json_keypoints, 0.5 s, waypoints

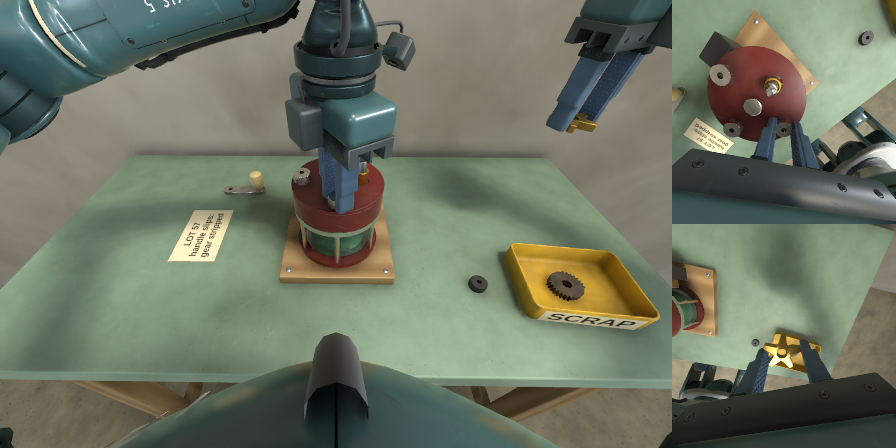R 429 -284 216, 0 0 -100, 41 -91 0, 44. L 359 -2 151, 0 0 -100, -86 -51 0, 20. Base. Head 0 46. Camera 110 0 357, 70 0 -72, 0 -100 0
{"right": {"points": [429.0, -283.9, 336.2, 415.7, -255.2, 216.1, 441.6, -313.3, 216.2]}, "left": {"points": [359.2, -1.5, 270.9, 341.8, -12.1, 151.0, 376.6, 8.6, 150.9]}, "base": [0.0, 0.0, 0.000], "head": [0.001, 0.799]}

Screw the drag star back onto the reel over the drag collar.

{"right": {"points": [429.2, -283.9, 336.3, 417.8, -259.5, 216.3, 439.9, -309.0, 216.4]}, "left": {"points": [359.2, -1.5, 271.0, 336.2, -15.3, 151.0, 382.3, 11.7, 151.0]}, "head": [0.000, 0.797]}
